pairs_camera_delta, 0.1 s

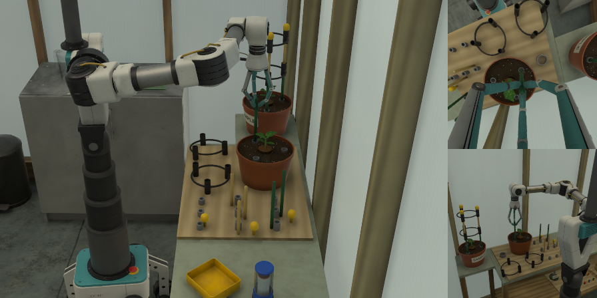R 119 -165 2134, 1 85 53, 78 -34 53, 5, tips 0 -10 197, 7 4 197, -8 5 197. Base. Camera 2074, 0 -85 -52

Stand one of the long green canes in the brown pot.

position x=+0 y=+29 z=+16 rotation rx=-0.4 ry=-0.3 rz=+0.5 grip=+4 thumb thumb_x=+0 thumb_y=+14 thumb_z=-5 index index_x=-19 index_y=-12 index_z=-9 middle middle_x=+21 middle_y=-12 middle_z=-9 | base forward=+0 left=+0 turn_left=+0.0
